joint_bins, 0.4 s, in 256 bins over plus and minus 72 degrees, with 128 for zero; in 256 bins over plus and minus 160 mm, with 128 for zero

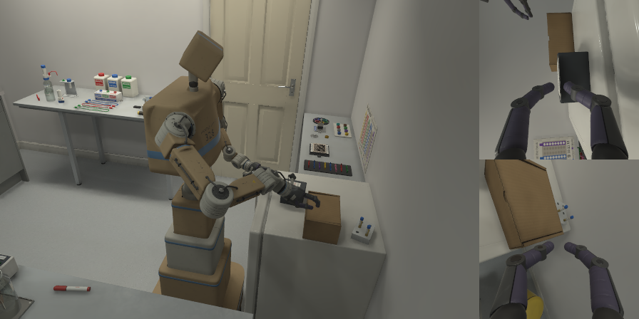R joints 59 41 -74 104 -27 -45 123, 554 -167 191, 76 28 -58, 64 -33 69, 16, tips 0 -16 146, 0 16 146. L joints -9 35 -52 94 28 18 25, 366 163 77, 86 -51 -5, -5 3 -100, 14, tips 0 16 146, 0 -15 147. Torso joints 621. Base. Camera 444 -1260 991, -15 86 -49, 98 20 4

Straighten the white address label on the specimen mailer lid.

134 103 134 84 123 153 141 7 128 132 128 128 123 128 134 124 128 124 125 126 129 0 128 123 128 128 133 128 129 128 128 128
